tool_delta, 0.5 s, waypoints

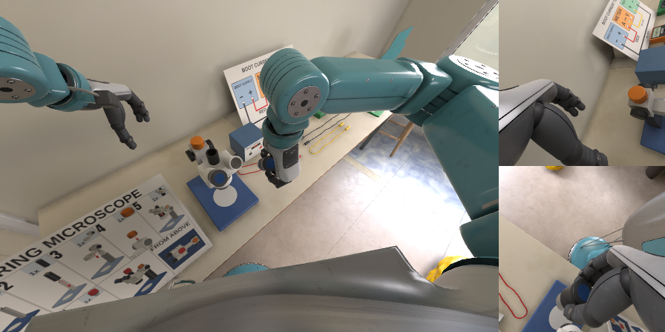R 48 335 240, -32 80 51, 42 60 -68, 30, tips 15 22 124, 22 68 125, 4 67 125. L -261 274 296, 0 100 0, 8 0 -100, 74, tips 15 -3 125, 21 -91 126, 4 -91 126. Base. Camera 609, 0 82 57, 100 0 0

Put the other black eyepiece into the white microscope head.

R445473492515489487485t501520495i499488497m500492497 L500500500500500500499t500500500i500500500m500499500 B500500500
